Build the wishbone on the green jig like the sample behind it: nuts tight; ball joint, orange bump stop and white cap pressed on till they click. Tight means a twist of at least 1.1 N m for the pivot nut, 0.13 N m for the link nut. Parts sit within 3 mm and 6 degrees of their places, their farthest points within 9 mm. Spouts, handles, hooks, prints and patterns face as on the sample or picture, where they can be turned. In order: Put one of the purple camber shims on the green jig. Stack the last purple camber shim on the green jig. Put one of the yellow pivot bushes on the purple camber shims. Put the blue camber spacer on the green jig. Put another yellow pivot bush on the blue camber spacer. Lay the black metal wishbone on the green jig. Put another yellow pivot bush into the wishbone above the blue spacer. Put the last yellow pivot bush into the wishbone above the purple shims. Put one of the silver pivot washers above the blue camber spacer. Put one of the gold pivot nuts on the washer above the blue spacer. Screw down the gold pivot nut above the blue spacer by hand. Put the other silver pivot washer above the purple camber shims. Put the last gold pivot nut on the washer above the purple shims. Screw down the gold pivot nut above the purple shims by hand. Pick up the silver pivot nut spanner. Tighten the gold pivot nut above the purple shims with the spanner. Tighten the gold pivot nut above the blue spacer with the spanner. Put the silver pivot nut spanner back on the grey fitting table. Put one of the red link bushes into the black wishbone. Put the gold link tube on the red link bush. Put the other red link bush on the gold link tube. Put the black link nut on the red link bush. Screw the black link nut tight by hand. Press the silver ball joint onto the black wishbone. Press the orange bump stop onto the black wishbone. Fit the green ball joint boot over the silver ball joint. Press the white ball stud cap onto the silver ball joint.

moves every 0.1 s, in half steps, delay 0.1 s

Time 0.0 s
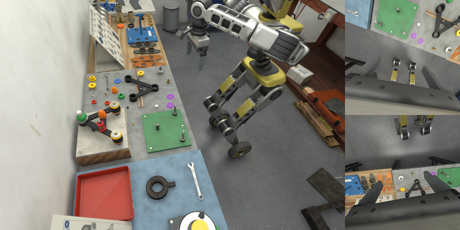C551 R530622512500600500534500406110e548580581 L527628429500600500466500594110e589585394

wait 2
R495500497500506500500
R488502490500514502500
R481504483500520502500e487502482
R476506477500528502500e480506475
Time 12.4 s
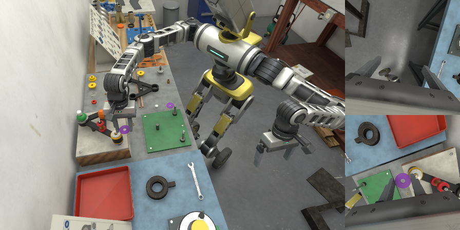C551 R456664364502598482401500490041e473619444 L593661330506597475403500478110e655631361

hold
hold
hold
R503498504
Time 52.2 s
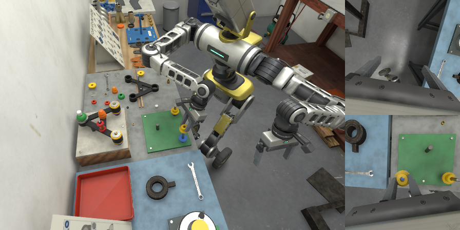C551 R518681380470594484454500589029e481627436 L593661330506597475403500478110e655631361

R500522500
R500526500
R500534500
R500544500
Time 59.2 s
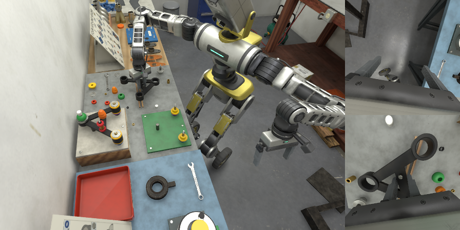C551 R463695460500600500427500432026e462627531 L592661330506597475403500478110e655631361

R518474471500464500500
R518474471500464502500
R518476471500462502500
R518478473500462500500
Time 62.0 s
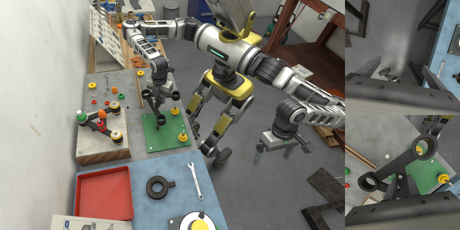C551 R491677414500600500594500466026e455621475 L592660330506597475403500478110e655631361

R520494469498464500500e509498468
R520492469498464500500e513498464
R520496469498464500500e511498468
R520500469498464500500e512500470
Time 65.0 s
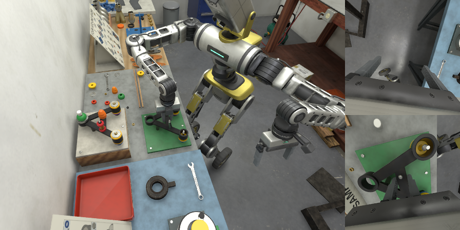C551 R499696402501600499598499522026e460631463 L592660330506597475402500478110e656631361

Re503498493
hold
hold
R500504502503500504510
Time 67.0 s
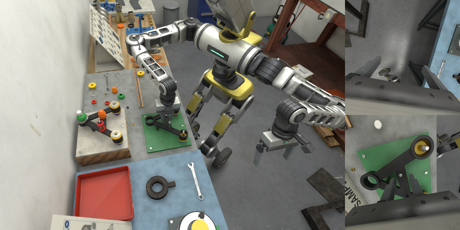C551 R498692403500600499598500520057e458628465 L593661330506597475403500478110e655631361

R462464584502534500500
R459488595502536500500
R458502601500536500500e480496612
R456508601500536500500e489496619
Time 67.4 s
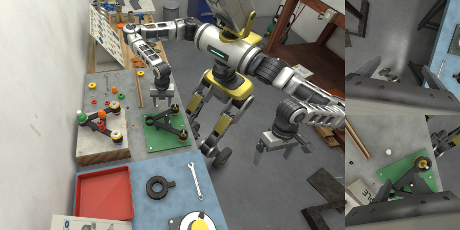C551 R490686422499600500600500494060e453626488 L592661330506597475403500478110e655631361

R456508600502536500500
R456508601502536498500
R456506601502536500500
R456506600502536500500
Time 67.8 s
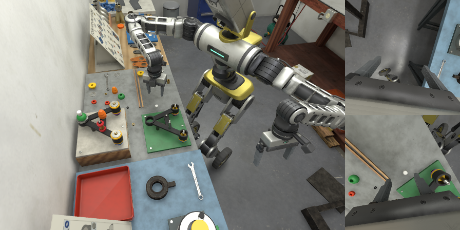C551 R480687445500600499594500467060e455626515 L592661330506597475403500478110e656631361

R456508600500536500500
R456508600500536500500
R458506601502536500500
R456506600502536500500
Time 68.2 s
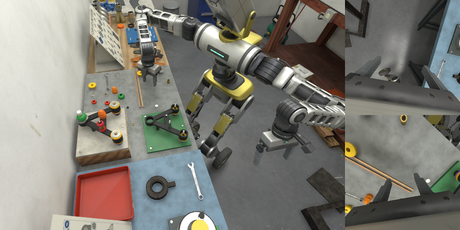C551 R471689467500600499582499443060e469626541 L593661330506597475403500478110e656631361

R456506600500536502500
R456508600500536502500e584500573
R456512600502534500500e579504557 Le496504499
R459518593502534500500e567502543
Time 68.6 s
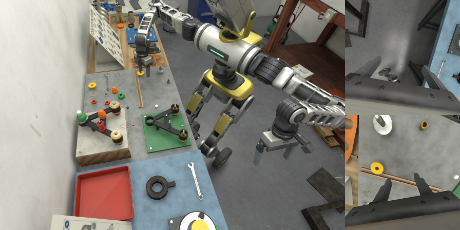C551 R462691489500600499563500422060e487626558 L593661330506597475403500478110e655632360

R469526575500530500500e550498525
R478532554500522500500
R488520528502512500500
hold
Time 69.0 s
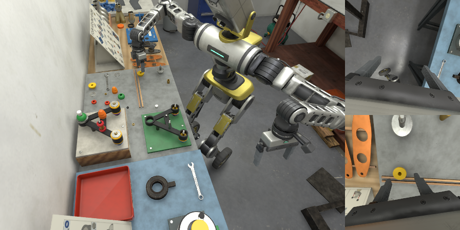C551 R455696503501600500547499412060e495626562 L592661330506597475403500478110e655632361

hold
R500500498
R500504498
R500524500
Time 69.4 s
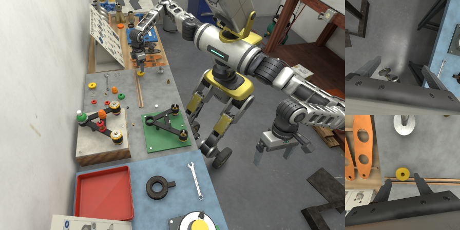C551 R455697503500600500546500411060e494626561 L593661330506597475403500478110e655632361

R500542500
R500542500
R500530500
R500516500
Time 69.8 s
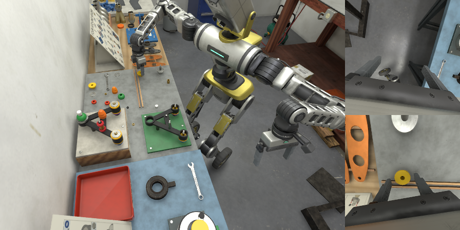C551 R455704503500600500546500411060e492625560 L592661330506597475403500478110e655632361

hold
hold
R500500500500500500460
R500500500500500500460
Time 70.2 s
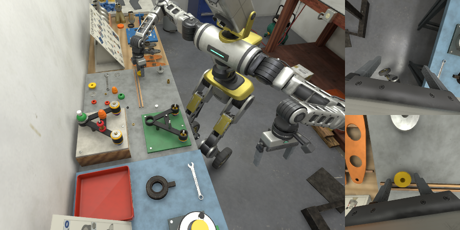C551 R455706503500600500546500411060e492625560 L593661330506597475403500478110e655632361

R500500500500500500460
R500500500500500500490
R500500500500500500490
R500500500500500500490
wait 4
R500482500
R503464493
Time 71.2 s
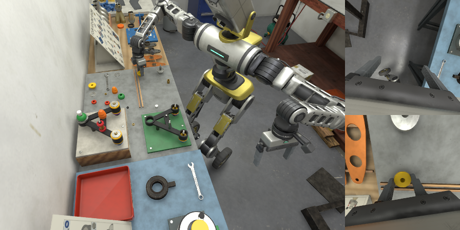C551 R455705504501600500546500411044e492625560 L592661330506597475403500478110e655632361

R515454467498506500500
R531452439500514500500e478508487
R541460421500516500500e458510474
R544472413500516500500e440506460
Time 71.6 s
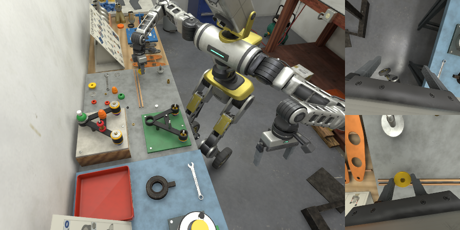C551 R460695494500600500540500408044e488626558 L593661330506597475403500478110e655632361

R547482408500516500500
R547486408500516500500
R547484408500518498500
R547484410500518498500
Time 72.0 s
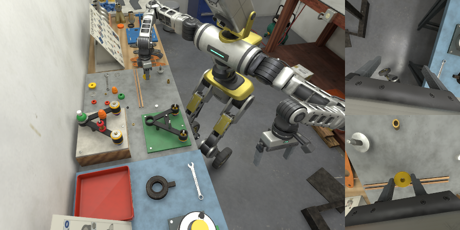C551 R470691474500600501529501404044e471627543 L592661330506597475403500478110e655632361

R547484408498516500500
R547484408498516500500e437492388
R547486408500518498500e446488383
R547484408500518498500e460488381
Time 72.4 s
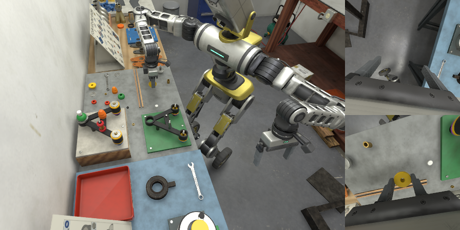C551 R480688454500600500517500401044e457625519 L592660330506597475403500478110e655632361

R547484408498516500500e472492379
R547484408498516500500e484494379
R547484408498516500500e496492379
R547484408500516500500e505492384
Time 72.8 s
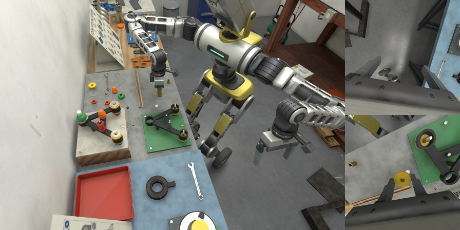C551 R490684434500600500504500400044e453623492 L592660330506597475403500478110e655631361

R547484408500516498500e516494388
R547484408498516498500e523490397
R547484410498516500500
R547484410500518500500
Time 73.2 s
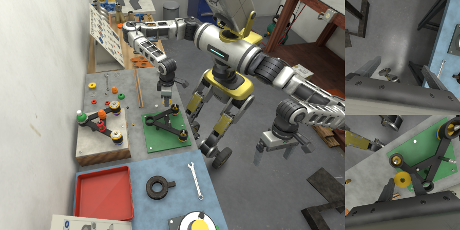C551 R501681414501600500492500400044e458621468 L592661330506597475403500478110e655632361

R547484408500516500500
R547486408498516500500
R545490410498516500500
R542496415498516500500
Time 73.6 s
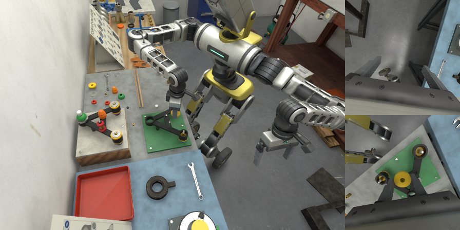C551 R511677394500600501479501402044e469620448 L592661330506597475403500478110e655632361

R534508430498512500500
R525520450498508500500
R512516472498506500500
hold
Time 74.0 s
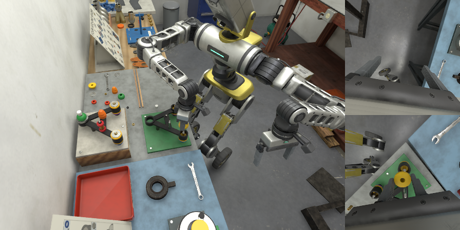C551 R518680380500600500470500404044e477622439 L593661330506597475403500478110e655632361

hold
hold
R498508500
R498518502
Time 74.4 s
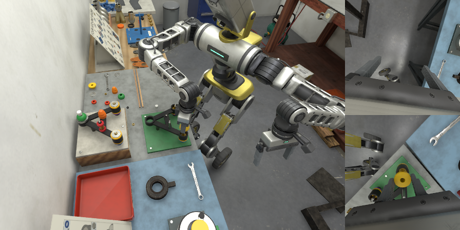C551 R518680380500600500470500405044e477622439 L592661330506597475403500478110e655632361

R500520502
R500518500
R500522500
R500526500
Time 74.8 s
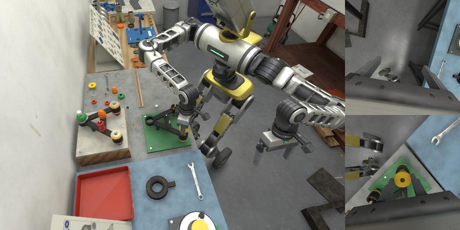C551 R518684380500600500470500405044e477625439 L593661330506597475403500478110e655632361

R500522500
R500518500
R500516500
R500516502
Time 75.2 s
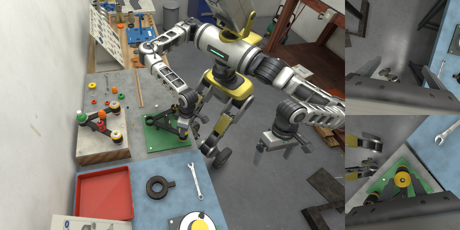C551 R518689380500600499470500405044e477627439 L593661330506597475403500478110e655632361

R498518502
R498520500502506500500
R498518500502546502500
R498512500502588502500
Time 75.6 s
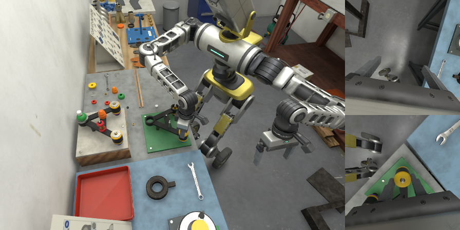C551 R518691380500600500464500407044e478628439 L593661330506597475403500478110e655632361

R498508502502606500500
R500510502500610500500
R498512502502612500500
R500512502502612500500
